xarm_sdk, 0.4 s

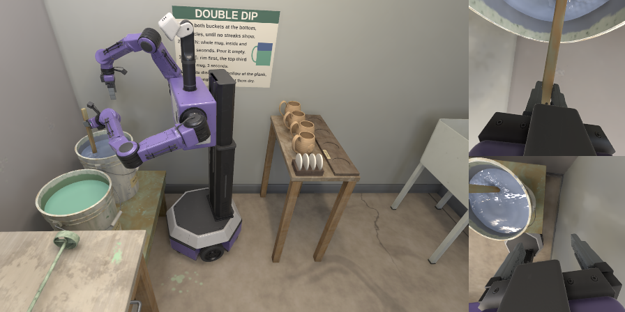R 438 -392 972, 0 0 -100, 0 -100 0, 94. L 571 -193 903, 64 -65 -41, 72 69 2, 21. Base. Camera 255 1198 1629, -29 -75 -60, -95 32 5
right.set_servo_cartesian([437.6, -391.6, 971.6, 180.0, 0.0, 0.0])
right.set_gripper_position(850)
left.set_servo_cartesian([570.6, -193.2, 903.2, 176.5, 65.7, 130.8])
left.set_gripper_position(194)
base.move(0.0, 0.0, 0.0)

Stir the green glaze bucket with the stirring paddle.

right.set_servo_cartesian([437.3, -391.3, 971.7, 180.0, 0.0, 0.0])
left.set_servo_cartesian([487.5, -229.8, 904.2, 185.3, 64.1, 138.8])
left.set_gripper_position(2)
